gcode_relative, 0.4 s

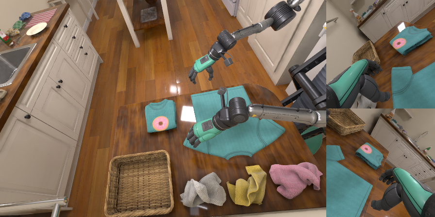R 568 -101 924, 0 0 -100, 100 0 0, 64, tips 15 6 125, 21 84 125, 4 87 125, -12 85 122, -27 84 111. L 627 200 917, -1 0 -100, -100 0 1, 66, tips 15 -6 124, 21 -87 125, 4 -88 125, -12 -85 122, -28 -87 109. Base. Camera 681 465 1556, 13 -56 -82, -98 7 -20

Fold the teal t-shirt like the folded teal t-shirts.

T1 G91 G1 X21.3 Y6.4 Z-8.8 A0.0 B0.0 C0.0 S52.0
T1 M100 (thumb) 0.0 4.5 0.0
T1 M100 (index) 0.0 -4.6 0.0
T1 M100 (middle) 0.0 -6.0 0.0
T1 M100 (ring) 0.0 -4.5 0.0
T1 M100 (little) 0.0 -0.3 0.1
T2 G91 G1 X35.1 Y-26.6 Z-7.9 A0.0 B0.0 C0.0 S52.8
T2 M100 (thumb) 0.0 -5.4 0.0
T2 M100 (index) 0.0 6.2 -0.2
T2 M100 (middle) 0.0 6.1 0.0
T2 M100 (ring) 0.0 5.1 0.0
T2 M100 (little) 0.1 4.4 0.3
